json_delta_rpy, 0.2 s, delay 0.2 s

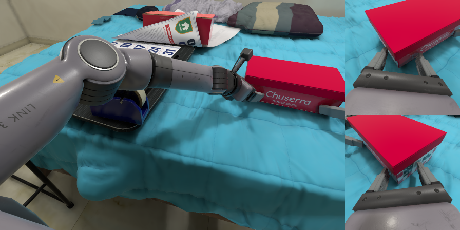R 674 -335 35, 65 63 -42, 74 -65 16, 77. L 685 -93 36, 69 -56 -47, -68 -71 -16, 77. Camera 138 22 373, 71 20 -68, 27 -96 0

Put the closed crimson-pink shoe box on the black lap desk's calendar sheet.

{"right": {"position": {"x": 0.5, "y": 2.9, "z": -0.5}, "rotation": {"roll": -0.1, "pitch": -0.1, "yaw": -0.1}, "grip": 0.81}, "left": {"position": {"x": -0.3, "y": -2.5, "z": -0.1}, "grip": 0.81}}
